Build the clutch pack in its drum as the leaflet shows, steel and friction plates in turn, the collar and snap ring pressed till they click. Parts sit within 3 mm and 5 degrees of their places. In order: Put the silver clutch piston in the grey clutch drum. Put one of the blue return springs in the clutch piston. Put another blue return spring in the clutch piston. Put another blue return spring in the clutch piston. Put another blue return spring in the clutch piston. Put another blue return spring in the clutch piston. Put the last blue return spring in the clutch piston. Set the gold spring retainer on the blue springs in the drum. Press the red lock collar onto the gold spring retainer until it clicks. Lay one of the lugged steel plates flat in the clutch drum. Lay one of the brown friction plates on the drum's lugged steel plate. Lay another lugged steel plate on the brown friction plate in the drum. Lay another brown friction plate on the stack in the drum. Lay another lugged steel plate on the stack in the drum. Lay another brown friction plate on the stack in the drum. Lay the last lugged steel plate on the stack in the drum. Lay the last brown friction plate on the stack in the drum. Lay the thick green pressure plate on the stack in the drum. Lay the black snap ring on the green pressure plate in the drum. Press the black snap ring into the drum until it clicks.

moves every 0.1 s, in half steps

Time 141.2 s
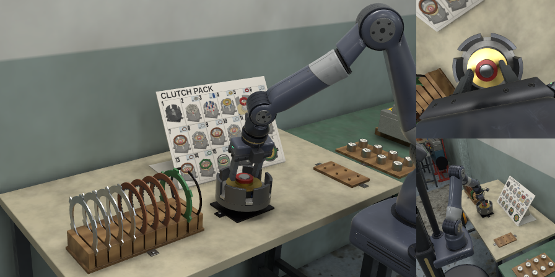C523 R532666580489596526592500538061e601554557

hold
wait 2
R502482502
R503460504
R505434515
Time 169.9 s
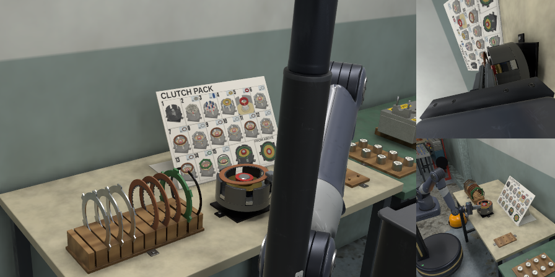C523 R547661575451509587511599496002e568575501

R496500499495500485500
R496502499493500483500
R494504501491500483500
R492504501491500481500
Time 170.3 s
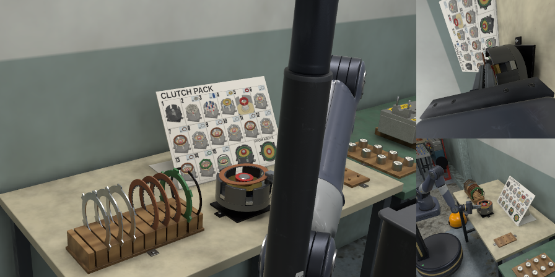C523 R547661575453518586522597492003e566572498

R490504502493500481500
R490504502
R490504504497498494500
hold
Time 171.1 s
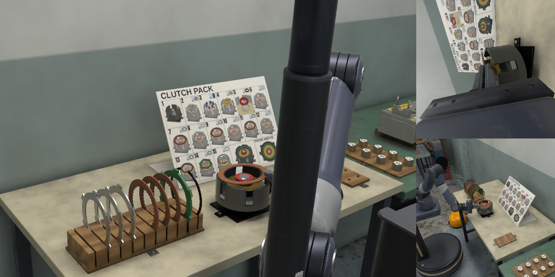C523 R547661575454521586526596490003e564569496

hold
R500498498500500500500
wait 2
R500502500
R500502500500500498510
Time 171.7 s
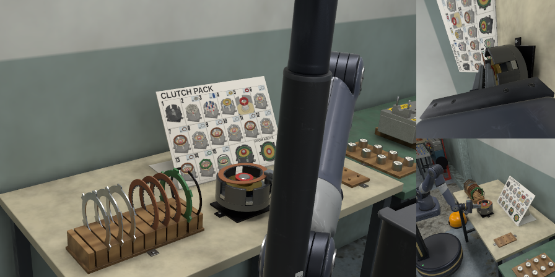C523 R547660575454520586525596491003e564569497

R500502500499500496507
hold
hold
R500498498500500500500
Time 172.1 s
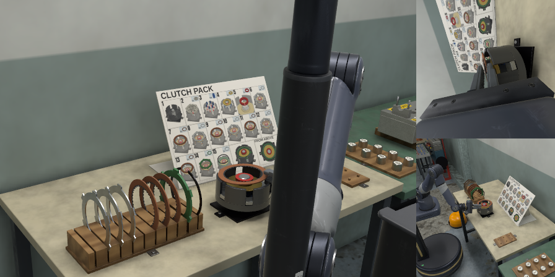C523 R547661575454522586527596490010e564569496

hold
hold
R498502500497500492500
R496504501493500483500
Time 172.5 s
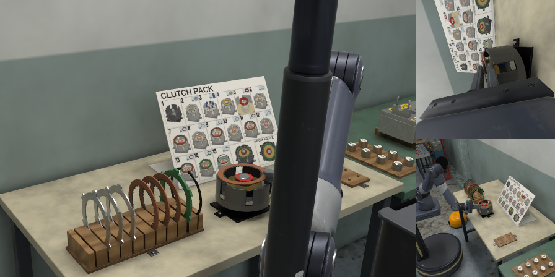C523 R547661575455525586530595489010e564569496

R498502498490500475500
R504498497487500470500
R509498494486500466500
R513496494486498466500
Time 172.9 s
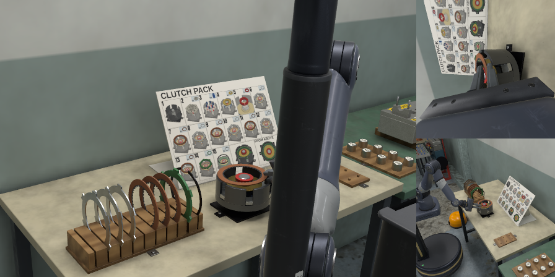C523 R548662575462542582551584480010e560562490

R515492491490494467500
R516486489494488468500
R507476484499480472500
R493466481501474473500
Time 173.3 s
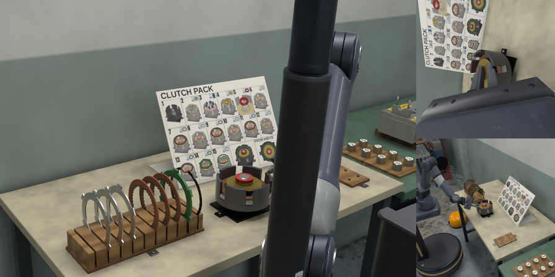C523 R550658572464553577570570485010e558557484

R467458473501472473500
R445452465502474475500
R426452458502476477500
R415456456502476479500
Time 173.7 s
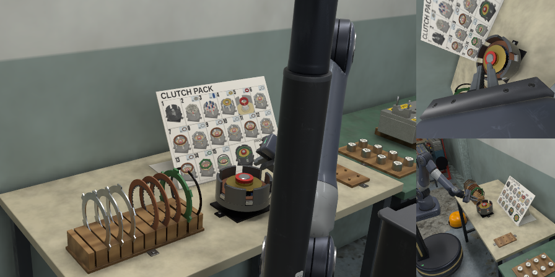C523 R537648564460559570583556501010e551550472

R407460453503478481500
R405466454503482483500
R405470454502484486500
R402472452502484486500
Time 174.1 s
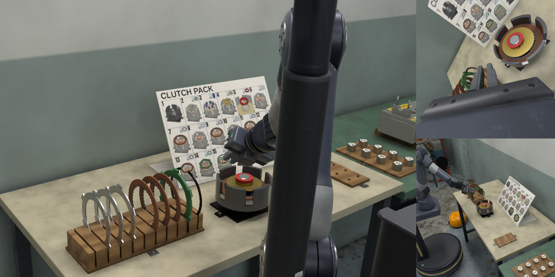C523 R516641554459563566589545513010e542544458

R405476454502484487500
R402478452502484487500
R402482452502484487500
R405484454502486487500
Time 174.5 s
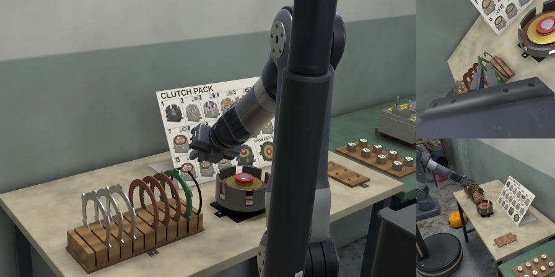C523 R495637544458566562591535524010e538542448

R411486457500486490500
R420488461500488490500
R426490462500488490500
R424492462501488492500
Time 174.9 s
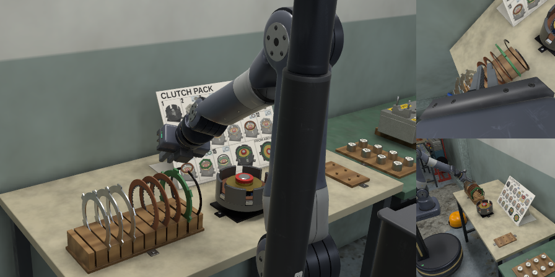C523 R477635535458569559591527533010e536542445

R424494462501488492500
R417498458502488487500
R406502451502484486500
R402506450501482484500
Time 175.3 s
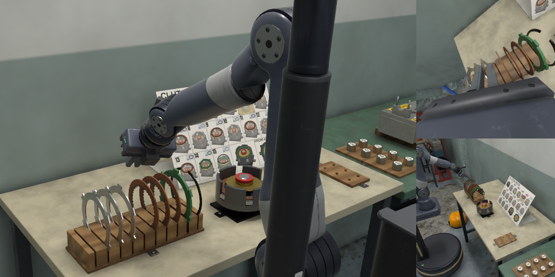C523 R459635526459573555589518542010e532542445

R404510450501480482500
R415520454502478479500
R430528461502476479500
R459526475501480484500
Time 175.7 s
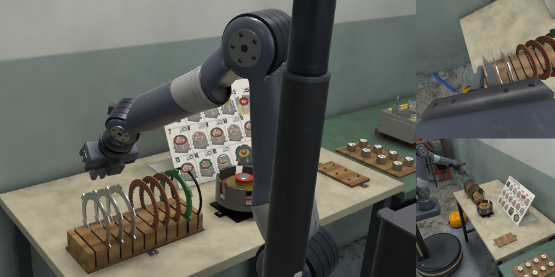C523 R441639517462578550582503556010e521544449

R482518489500486488500
R497508496501492494500
hold
hold
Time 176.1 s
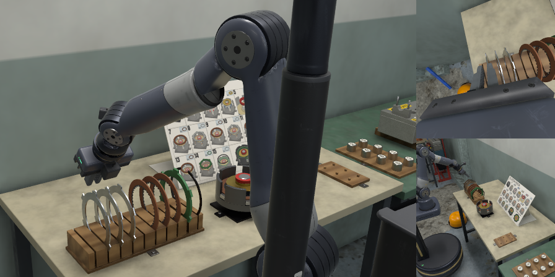C523 R440641516463579549580500560010e519545450

hold
hold
hold
hold
R502500502
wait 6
R504512499500500500503
R504526499
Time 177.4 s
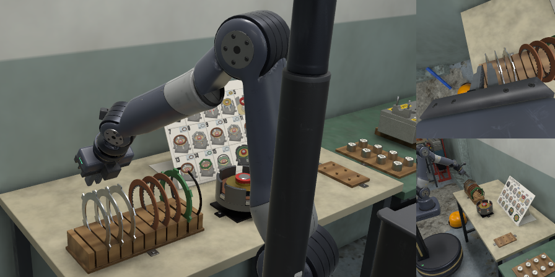C523 R440642516463579549580500560013e518545450

R504532499
R502528500
R502518500
R502504500
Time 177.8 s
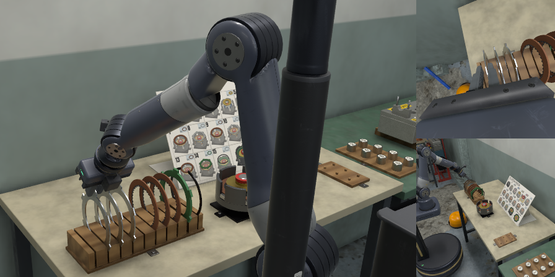C523 R441648516463579549580500560013e515547452

hold
hold
R502498500500498500487
hold
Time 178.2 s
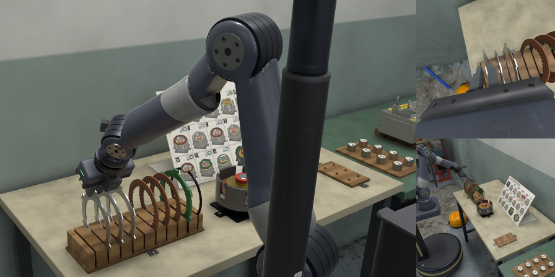C523 R441648516463579549579500561011e516547452

hold
hold
hold
hold
R502482502
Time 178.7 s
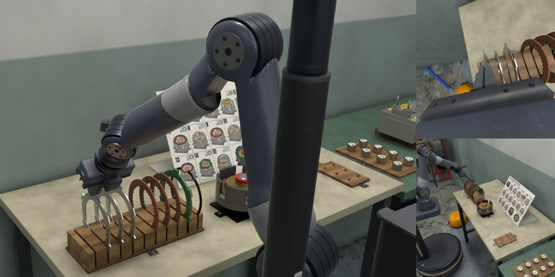C523 R441648516463579549579500561002e516547452

R504462501498500502500
R516432497493500509500
R532412494487500517500
R546404498482500523500
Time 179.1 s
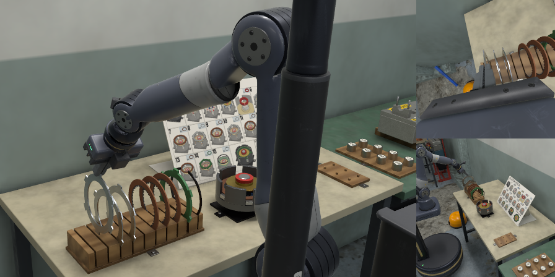C523 R445633516456579543579511561002e525543447

R556412505479502528500
R565420511479504530500
R572426516479508530500
R577436521481514530500
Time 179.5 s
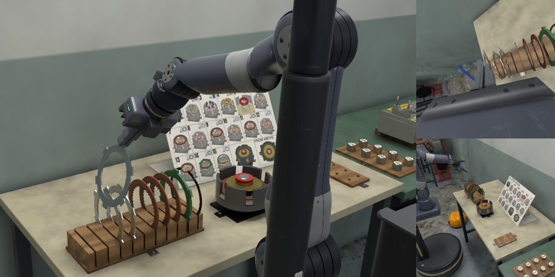C523 R459616518441574532576538553002e539541438

R577450525484520527500
R580464529486524525500
R583472532486526525500
R588482537486526527500
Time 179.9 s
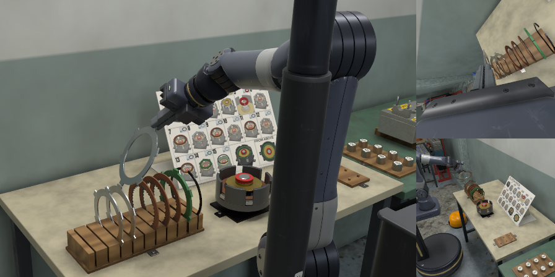C523 R476608524433565536574557535002e544541430

R593492543488526526500
R594502549490526526500
R594512551490526526500
R595522555493526528500
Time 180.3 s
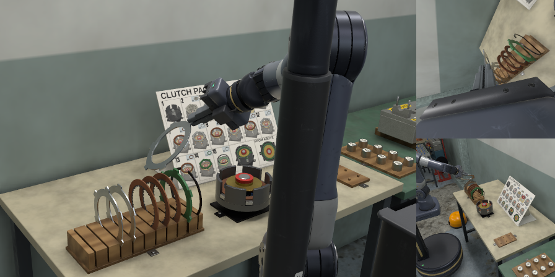C523 R497609535428553545565574517002e542541432

R595530556493526528500
R589540558494524525500
R585546556496522525500
R581552557498522525500
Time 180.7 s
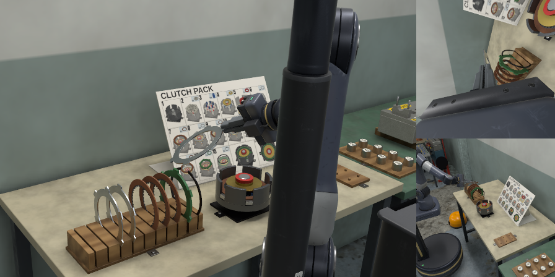C523 R516618547428541556551586504002e544542447

R579556557498524525500
R577562556499524527500
R572566554501522526500
R568570551502522524500
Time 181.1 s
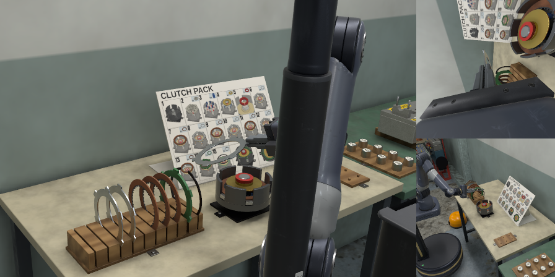C523 R532632560432527568534594497002e554548468

R564572550502522524500
R559578547504522526500
R554582543507524527500
R545584537507524527500
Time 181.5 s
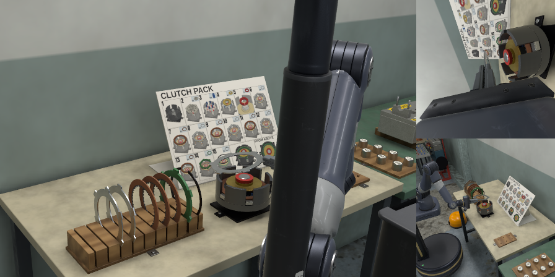C523 R545649570441512580515599496002e565562488

R538580530506524525500
R526562520505518519500
R514538510504512513500
R504514501503506508500
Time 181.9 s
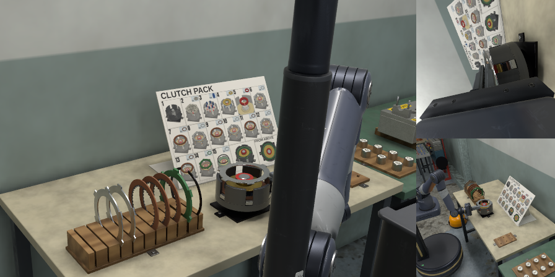C523 R550661574450502587502600498002e571577501

hold
hold
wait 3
R498498498
R496498499
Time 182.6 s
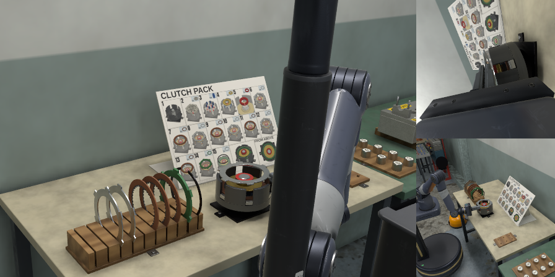C523 R550661574451502587502600499002e571578502

hold
hold
R500498498
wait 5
R502500498503500504500
R503502495503500508500
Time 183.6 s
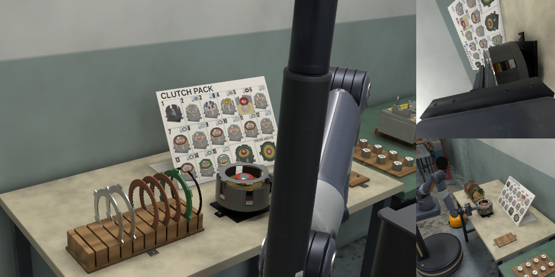C523 R550661573450501587501600499002e571579502

R505504495503500508500
R504506497
R500508498
R496506501
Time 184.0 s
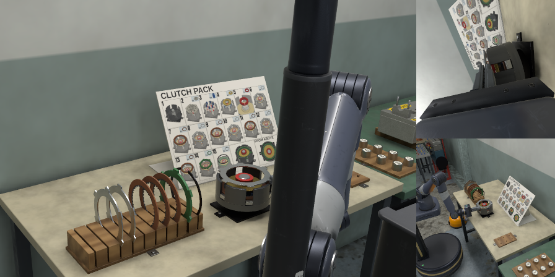C523 R550663573450499587498600500002e572581504

R496504501
R498506498
R500506498
R500508500500500498500
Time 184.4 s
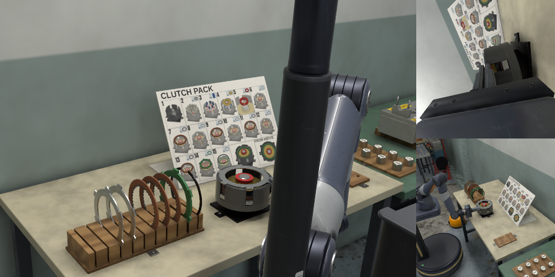C523 R550664573451499587498600500002e572583505

R500508498
R500508498
R500508498
R500508498500498500500
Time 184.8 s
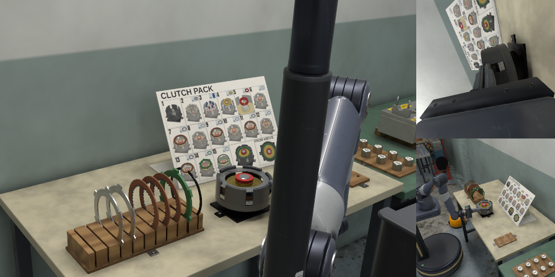C523 R550667573451500587499600500002e572584506

R500506498500500498500
R498508498500500498500
R498508498
R500508498
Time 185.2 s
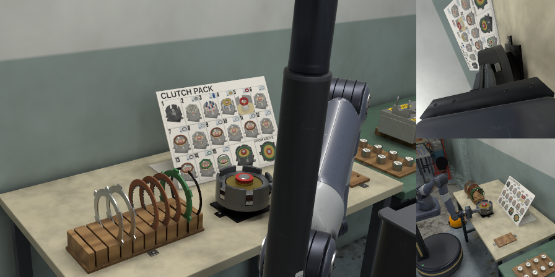C523 R550669573451501587501600499002e573585506

R500506498
R500502500500500498500
hold
hold
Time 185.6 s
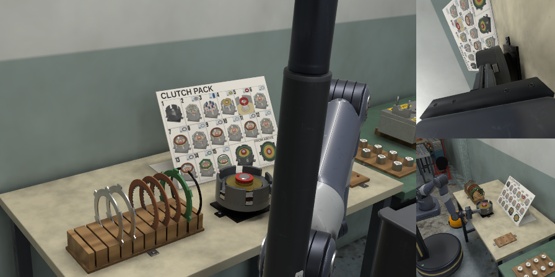C523 R550670573450502587502600499002e573586506

hold
R500498498500500502510
R500498498500500502508
hold
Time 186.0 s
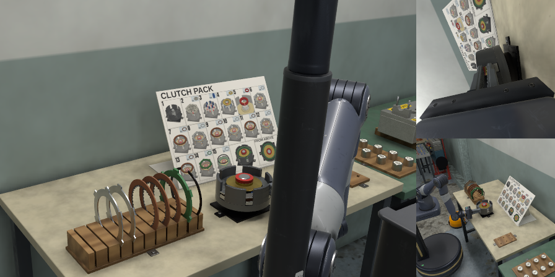C523 R550670573450502587502600499010e573586506

hold
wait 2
R511498494
R523494490502500498500
R526480485501496494500
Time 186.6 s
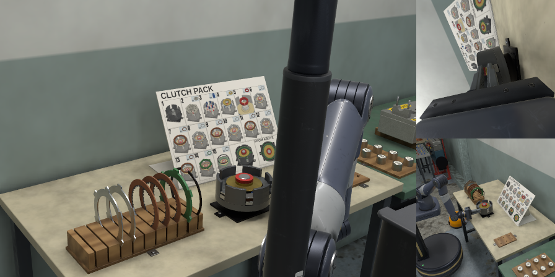C523 R552669572451502587502600499010e575586505

R518466485502494487500
R504460485502490479500
R487458486503484471500
R475454484504482467500
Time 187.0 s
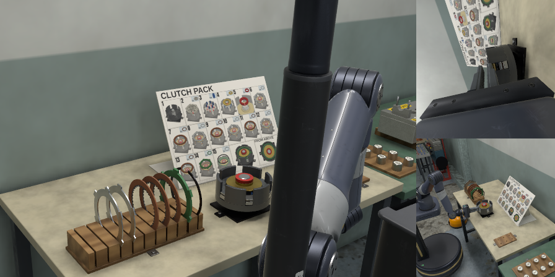C523 R553661569445508583517599502010e575576498

R464454482504482467500
R454452480504482467500
R446452479504482467500
R433452475504482467500
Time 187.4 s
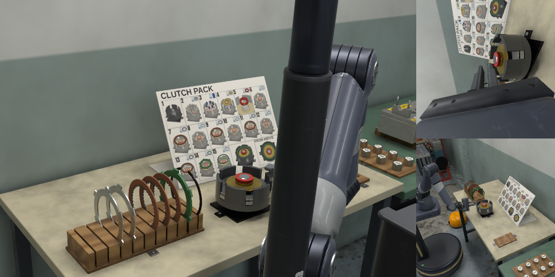C523 R544651565438520575540591508010e566563488

R424454473504482467500
R418458470504484467500
R411462467504484467500
R405466466504482467500
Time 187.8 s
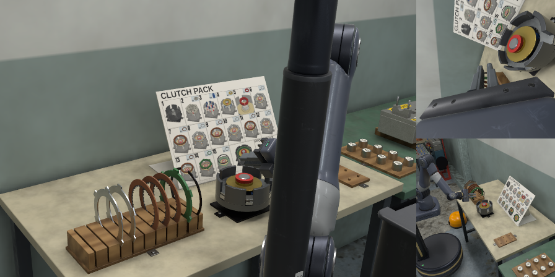C523 R526642559436534568560578517010e553551475

R400470465504482467500
R400474465505482469500
R400478463505482469500
R402484462505484469500
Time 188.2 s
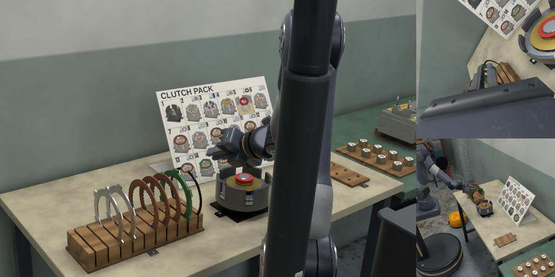C523 R504637551437548561574560529010e542545461

R402488462504484467500
R402494464504482467500
R409500467505482469500
R420506469503482469500
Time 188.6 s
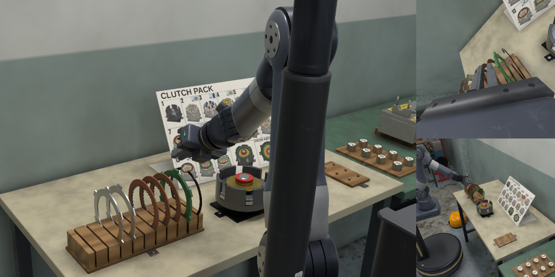C523 R483636544443561556582539541010e536543452

R430508474503484469500
R441512476505484471500
R450514478505484471500
R463518484503484471500
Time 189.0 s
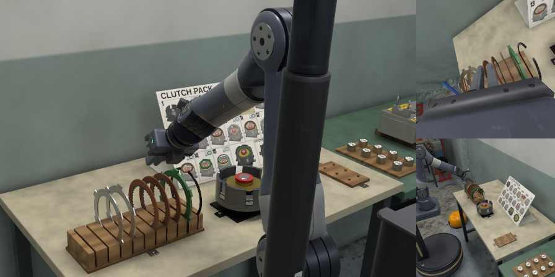C523 R470639538452571551584519551010e531543452

R471522487503484469500
R484520493503486473500
R495514497503490481500
R502510498502496489500
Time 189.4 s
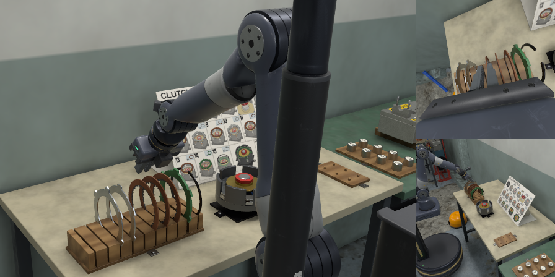C523 R465643537462578549580502560010e527544455

R502504500501498496500
hold
hold
hold
hold
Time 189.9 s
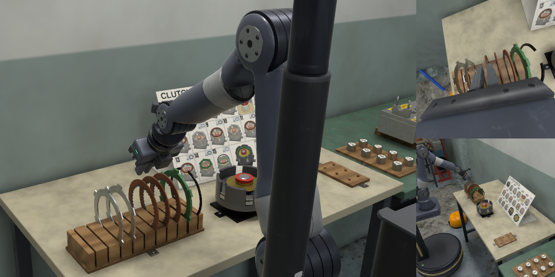C523 R466643537463579549580500561010e527545455

hold
hold
R502500498
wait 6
R502512500500500500503
R500526500
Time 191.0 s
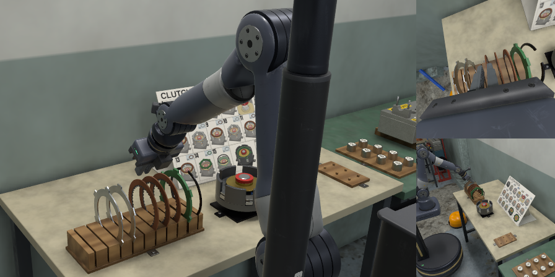C523 R466644536463579549580500561013e526545455

R500532500
R502530500
R502518500
hold
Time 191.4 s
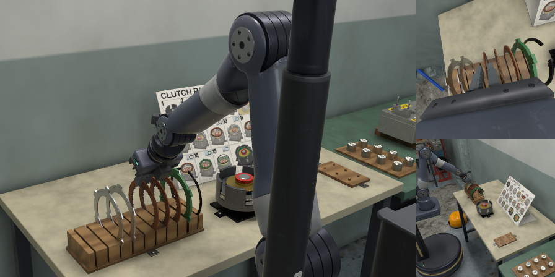C523 R466650536463579549580500561013e524546459

hold
hold
R502498500498500500487
hold
R502498500500500500500
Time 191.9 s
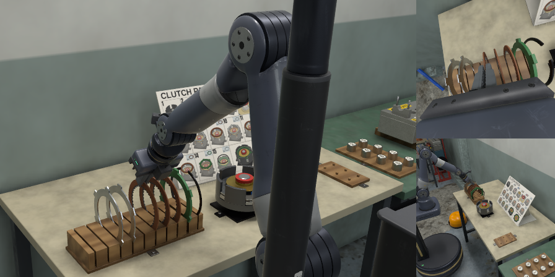C523 R466650536463579548580501561003e524546459

hold
hold
hold
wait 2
R502484500
